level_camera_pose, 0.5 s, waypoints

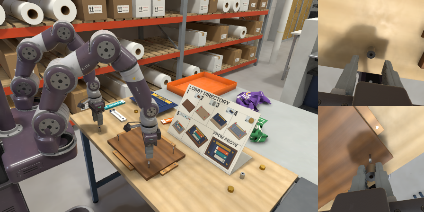R -29 612 718, 0 100 0, 20 0 -98, 18. L -325 643 1020, 0 100 0, 65 0 -76, 44. Base. Camera 714, 1 47 88, 100 -2 0
R493653429500600500520500402018 L419661505500600500565500424044 B500500500

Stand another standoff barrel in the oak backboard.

R493653430500600500520500402000 L419674506501600500565500424044
